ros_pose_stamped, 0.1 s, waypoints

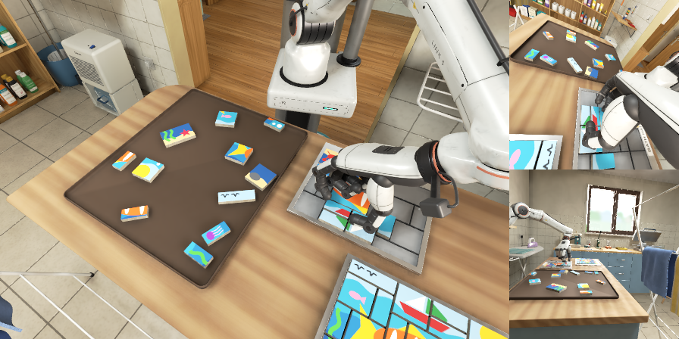R 636 120 39, 14 -11 -98, -63 -78 0, 31, tips 23 30 157, 23 103 159, 9 62 105, -14 57 93, -31 56 84. Base. Camera 951 10 526, -61 -13 -78, -20 98 0
pose: {position: {x: 0.6365, y: 0.1195, z: 0.0390}, orientation: {x: 0.938, y: -0.334, z: 0.087, w: 0.030}}
gripper: {position: 0.0306}
thumb: {thumb_x: 0.0231, thumb_y: 0.0303, thumb_z: 0.1571}
index: {index_x: 0.0227, index_y: 0.1026, index_z: 0.1585}
middle: {middle_x: 0.0090, middle_y: 0.0618, middle_z: 0.1051}
ring: {ring_x: -0.0140, ring_y: 0.0572, ring_z: 0.0926}
little: {little_x: -0.0307, little_y: 0.0559, little_z: 0.0841}
base: {forward: 0.0000, left: 0.0000, turn_left: 0.000}

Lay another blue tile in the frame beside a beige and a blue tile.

pose: {position: {x: 0.5926, y: 0.0131, z: 0.0415}, orientation: {x: 0.725, y: -0.683, z: 0.067, w: 0.062}}
gripper: {position: 0.0305}
thumb: {thumb_x: 0.0231, thumb_y: 0.0308, thumb_z: 0.1569}
index: {index_x: 0.0230, index_y: 0.1019, index_z: 0.1579}
middle: {middle_x: 0.0083, middle_y: 0.0621, middle_z: 0.1054}
ring: {ring_x: -0.0140, ring_y: 0.0573, ring_z: 0.0938}
little: {little_x: -0.0304, little_y: 0.0559, little_z: 0.0842}
